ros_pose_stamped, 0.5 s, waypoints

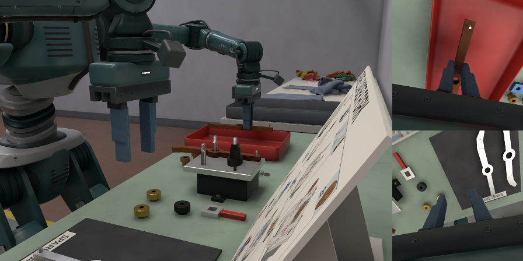R 453 -267 152, -1 0 -100, -16 -99 0, 41. L 453 320 61, 0 0 -100, -1 -100 0, 13. Base. Camera 727 -672 294, -40 89 -24, 91 40 -2
right_pose: {position: {x: 0.4535, y: -0.2674, z: 0.1521}, orientation: {x: 0.997, y: -0.079, z: -0.004, w: 0.001}}
right_gripper: {position: 0.0408}
left_pose: {position: {x: 0.4531, y: 0.3195, z: 0.0606}, orientation: {x: 1.000, y: -0.003, z: -0.001, w: 0.000}}
left_gripper: {position: 0.0134}
base: {forward: 0.0000, left: 0.0000, turn_left: 0.000}

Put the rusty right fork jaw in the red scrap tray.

right_pose: {position: {x: 0.4533, y: -0.2674, z: 0.1521}, orientation: {x: 0.997, y: -0.079, z: -0.004, w: 0.001}}
left_pose: {position: {x: 0.4527, y: 0.3169, z: 0.0280}, orientation: {x: 1.000, y: -0.003, z: 0.000, w: 0.001}}
left_gripper: {position: 0.0000}
base: {forward: -0.0001, left: -0.0001, turn_left: 0.000}
